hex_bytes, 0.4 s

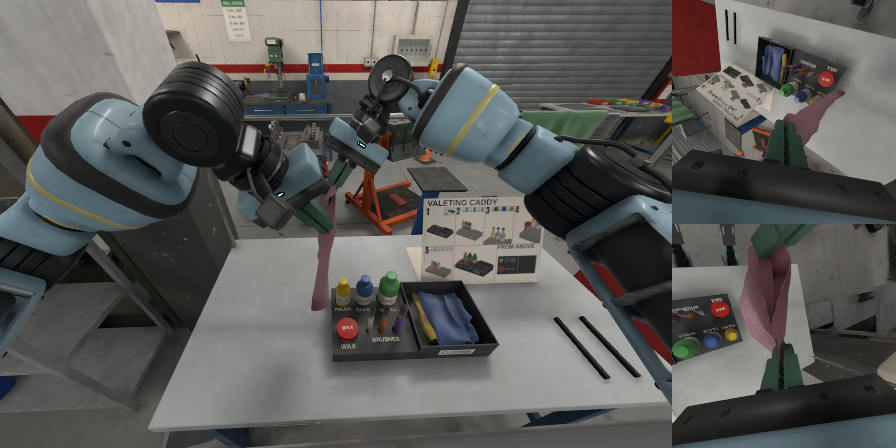R -13 225 403, -52 84 -15, -85 -53 -3, 3. L -20 220 282, 50 82 28, -84 53 -5, 3. Base. Camera 1454, 0 62 79, 100 0 0

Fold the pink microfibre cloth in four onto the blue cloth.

800800800800800800F8F800800800800800800F788054AB7FC
